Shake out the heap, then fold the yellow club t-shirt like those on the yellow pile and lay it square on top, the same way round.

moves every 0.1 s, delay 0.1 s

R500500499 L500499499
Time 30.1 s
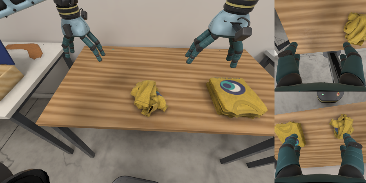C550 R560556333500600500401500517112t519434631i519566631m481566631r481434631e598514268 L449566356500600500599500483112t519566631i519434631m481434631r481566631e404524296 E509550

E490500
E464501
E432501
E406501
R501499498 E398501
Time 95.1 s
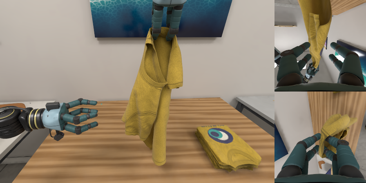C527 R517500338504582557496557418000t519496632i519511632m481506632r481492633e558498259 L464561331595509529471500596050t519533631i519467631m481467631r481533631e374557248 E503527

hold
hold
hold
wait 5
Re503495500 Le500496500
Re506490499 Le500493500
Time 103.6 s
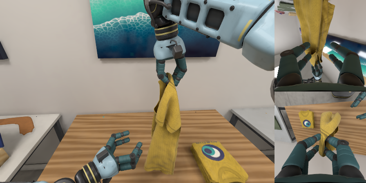C527 R529535342526596509404526497000t518497632i519511632m481506632r481492633e552510276 L496587323574497567433500575050t519533631i519467631m481467631r481533631e384568270 E503527

E487533
E478555
E476560
E482544
hold
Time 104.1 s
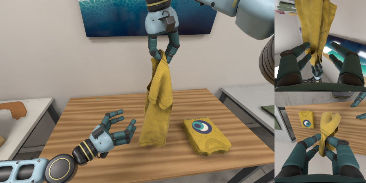C539 R520531346525596511404526489000t518497632i519511632m481506632r481492633e548506282 L488582325569497572427500569050t519533631i519467631m481467631r481533631e380564262 E498539

hold
hold
hold
hold
hold
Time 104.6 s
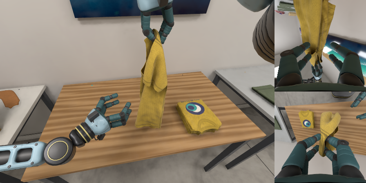C542 R517530347525596512404526487000t518497632i519511632m481506632r481492633e547505283 L486581325567497574426500567050t519533631i519467631m481467631r481533631e380563260 E497542

hold
hold
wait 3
L502499501500499500500
L504499505t500499500i500501500m500501500r500499500
L507498509500498500500t500495499i500507499m500507499r500493499
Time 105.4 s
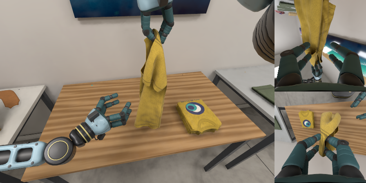C542 R517530347525596512404526487000t518497632i519511632m481506632r481492633e547505283 L486581326567497574426500567050t519533631i519467631m481467631r481533631e380563261 E497542

L509498512500497500500t500499500i500501500m500501500r500499500
L511498514500496500500t500496499i500506499m500507499r500494499
L512498516500495500500t500501501i500499501m500499501r500501501
L514498517501495500500
L515497516501495500500t500500501
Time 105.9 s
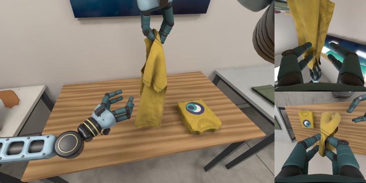C542 R517530347525596512404526487000t518497632i519511632m481506632r481492633e547505283 L490581332563496578422500563044t519531631i519470631m481471631r481529631e385564269 E497542

L515497516500495500500m500499500e518498525
L516498515500495500500t500499500e519497525
L516498514e520493524
L517498513500497501500i500501500e519490523
L518497513e519491521
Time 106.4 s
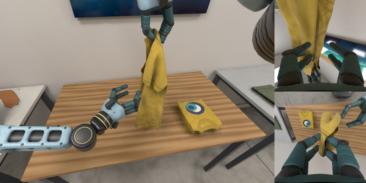C542 R517529347525596512404526487000t518497632i519511632m481506632r481492633e547505283 L496580338558496581419500558045t519530631i519469631m481470631r481531631e392562278 E497542

L519497512e519495519
L518498511e518498516
L517498509e516498514
L514498507e514496512
L511498505e513495510
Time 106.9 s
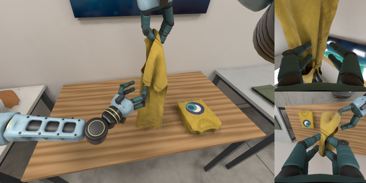C542 R517529347525596512404526487000t518497632i519511632m481506632r481492633e546505283 L503579343558496582418500558044t519530631i519470631m481470631r481531631e399560285 E497542

L507499502e508497506
L504499500e503497503
Le501499501
hold
hold
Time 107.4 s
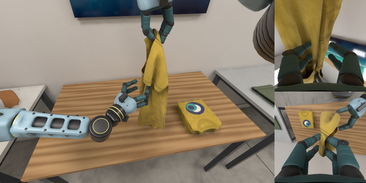C542 R517529347525596512404526487000t518497632i519511632m481506632r481492633e546505283 L504579344558496582418500558044t519530631i519470631m481470631r481531631e401559286 E497542

hold
hold
L500500499
hold
hold
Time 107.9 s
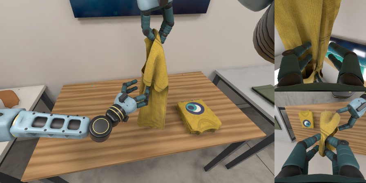C542 R517529347525596511404526487000t518497632i519511632m481506632r481492633e547505283 L504579344558496582418500558044t519530631i519470631m481470631r481531631e401559286 E497542

hold
hold
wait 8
L501499499t500501500i500499500m500499500r500501500
L502499500t500504500i500496500m500496500r500503500
L503499501
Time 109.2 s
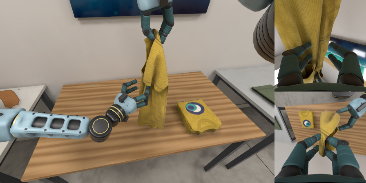C542 R517529347525596512404526487000t518497632i519511632m481506632r481492633e547505283 L504579344558496582418500558046t519531631i519469631m481469631r481531631e401559286 E497542

L504500502t500505500i500495500m500495500r500505500
L504500503t500505500i500495500m500495500r500505500
L505500503t500505500i500495500m500494500r500506500
L505499504t500505500i500494500m500494500r500506500
L505499504t500505500i500494500m500494500r500506500
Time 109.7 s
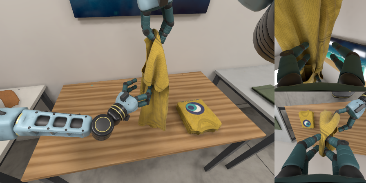C542 R517529347525596512404526487000t518497632i519511632m481506632r481492633e547505283 L506579346558496582418500558060t519538631i519462631m481462631r481538631e402560287 E497542

L504499504t500506500i500494500m500494500r500506500
L504499504t500505500i500494500m500494500r500506500
L505499504t500506500i500494500m500494500r500506500
L505499504t500506500i500494500m500494500r500506500
L505500503t500506500i500493500m500493500r500507500
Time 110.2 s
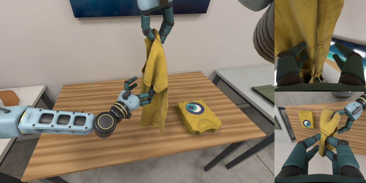C542 R517529347525596512404526487000t518497632i519511632m481506632r481492633e547505283 L508579348558496582418500558076t519547631i519454631m481454631r481546631e404559288 E497542

L505500504t500506500i500493500m500494500r500506500
L505499504t500506500i500493500m500493500r500507500
L505499504t500506500i500493500m500493500r500507500
L504499503t500505500
L504499503t500504500i500495500m500495500r500505500
